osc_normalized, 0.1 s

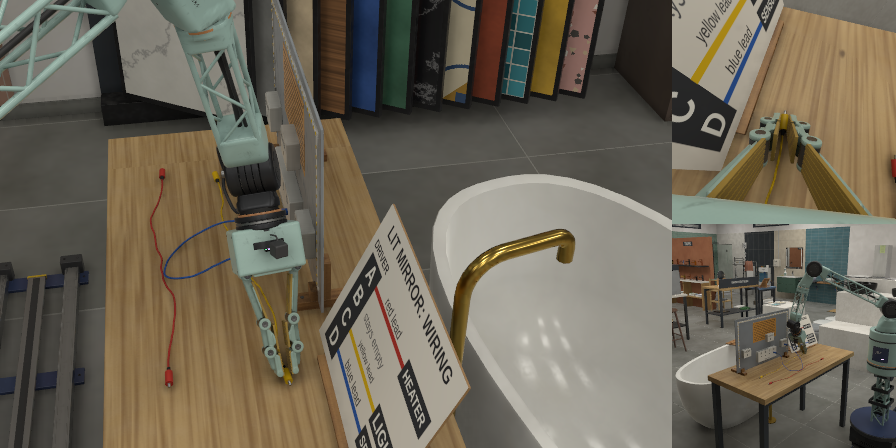R 222 -655 810, -56 -6 -82, -11 99 0, 12. Camera -876 -523 1951, 78 -16 -61, -19 -98 1

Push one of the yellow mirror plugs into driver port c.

[0.024, 0.020, 0.050, 0.000, 0.000, 0.000, 1.00]
